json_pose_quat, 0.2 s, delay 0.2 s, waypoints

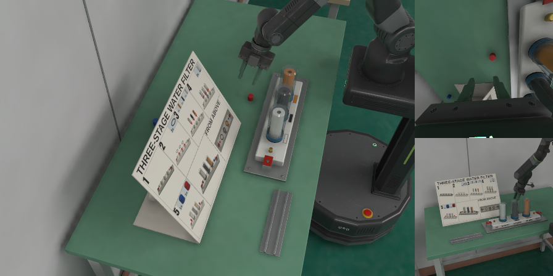R 510 210 119, 21 22 -95, -97 13 -18, 42. Base. Camera 303 1333 1248, 19 -58 -79, -96 -29 -1
{"arm": {"position": [0.510, 0.210, 0.119], "rotation": [0.153, -0.658, 0.737, 0.013], "gripper": 0.042}, "base": [0.000, 0.000, 0.000]}

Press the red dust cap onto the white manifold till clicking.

{"arm": {"position": [0.498, 0.191, 0.077], "rotation": [0.144, -0.661, 0.732, 0.080]}}
